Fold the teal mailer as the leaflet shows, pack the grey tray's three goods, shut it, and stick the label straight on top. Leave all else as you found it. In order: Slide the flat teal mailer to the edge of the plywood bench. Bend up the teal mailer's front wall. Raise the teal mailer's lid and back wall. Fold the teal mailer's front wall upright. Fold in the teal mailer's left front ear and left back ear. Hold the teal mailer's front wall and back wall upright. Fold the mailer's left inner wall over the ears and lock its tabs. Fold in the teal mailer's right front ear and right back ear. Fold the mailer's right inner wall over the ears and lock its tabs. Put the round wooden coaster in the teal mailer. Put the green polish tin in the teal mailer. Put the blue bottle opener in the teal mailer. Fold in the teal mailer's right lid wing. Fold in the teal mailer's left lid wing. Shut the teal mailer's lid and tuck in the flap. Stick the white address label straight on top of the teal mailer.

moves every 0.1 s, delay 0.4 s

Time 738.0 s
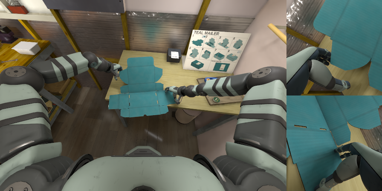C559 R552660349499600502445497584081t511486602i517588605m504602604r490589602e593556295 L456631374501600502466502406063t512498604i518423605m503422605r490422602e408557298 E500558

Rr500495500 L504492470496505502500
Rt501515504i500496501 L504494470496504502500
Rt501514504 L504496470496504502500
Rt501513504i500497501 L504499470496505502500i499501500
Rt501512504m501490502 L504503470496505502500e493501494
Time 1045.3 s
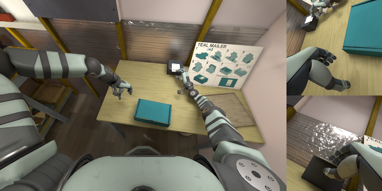C559 R566644391456544578508415552022t513522605i518556605m503557606r490559602e577611288 L472627330488597478425477438062t513498604i517424606m503424605r489423602e412535292 E500558

R502496506e496486512
R502497501500500499500e498494505
Rr500500501
Rr500501501
hold
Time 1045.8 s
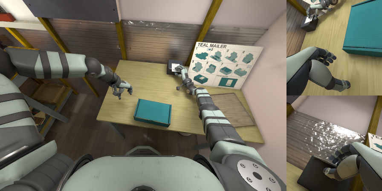C559 R565643397455542578509414551022t513522605i518556605m504557606r490556602e574607292 L472627330488597478425477438062t513498604i517424606m503424605r489423602e412535292 E500558

R499498497
Rt500504500i500498501m500496500r500496500
Rt500505500i500496501m500494500r500494500
Rt500505500i500495500m500494500r500496500e498497502
Rt500505500i500493500m500494500r500500499
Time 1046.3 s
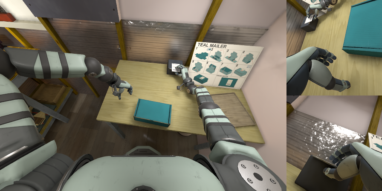C559 R565643397455542578508414551022t513522605i518556605m504557606r490557602e574606292 L472627330488597478425477438062t513498604i517424606m503424605r489423602e411534292 E500558

Rt500505500i500493500m500494500
Rt500505500i500493500m500499499
Rt500505500i500493499
Rt500505500
R499499498t500502499m500497499
